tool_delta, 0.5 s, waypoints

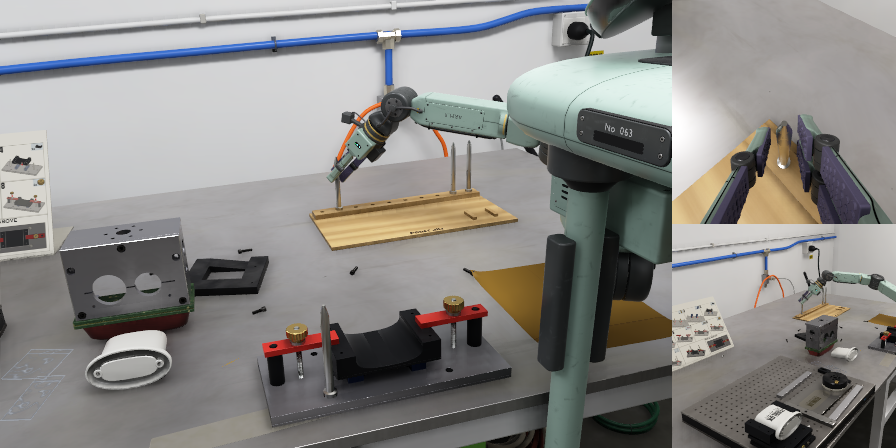R -21 401 1435, -61 71 36, 51 0 86, 26. Base. Camera 516, -2 35 94, 100 6 0

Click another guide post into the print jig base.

R500500500500500501474 B500500500
